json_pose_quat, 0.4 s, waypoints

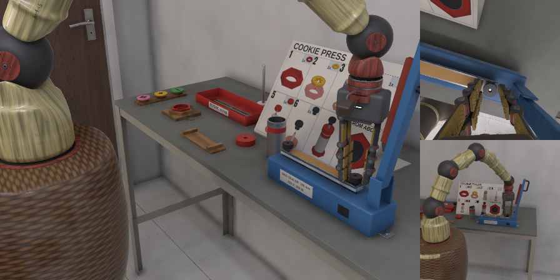R 607 -336 926, 0 -1 -100, 40 -92 1, 33. Base. Camera -62 -942 1385, 43 81 -40, 87 -49 -3
{"arm": {"position": [0.607, -0.336, 0.926], "rotation": [0.004, 0.979, 0.205, 0.000], "gripper": 0.033}, "base": [0.000, 0.000, 0.000]}

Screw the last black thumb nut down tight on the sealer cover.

{"arm": {"position": [0.608, -0.336, 0.926], "rotation": [0.002, 0.883, 0.469, 0.001], "gripper": 0.012}}
